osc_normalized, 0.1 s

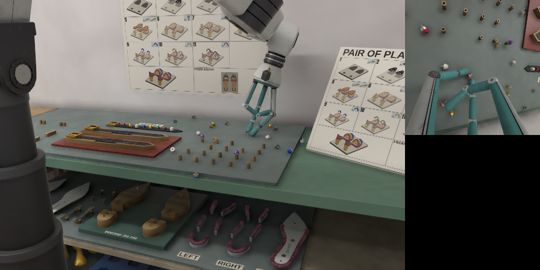R 610 -278 25, -22 30 -93, 42 89 18, 40, tips 0 -18 200, -38 -22 123, -16 9 199. Base. Camera -457 -575 361, 88 37 -30, 38 -93 -3

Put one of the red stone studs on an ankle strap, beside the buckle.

[0.000, 0.000, 0.000, 0.000, 0.000, 0.000, 0.56, 0.000, 0.023, 0.007, 0.000, 0.000, 0.000, 0.010, -0.006, 0.007, 0.000, 0.000, 0.000]
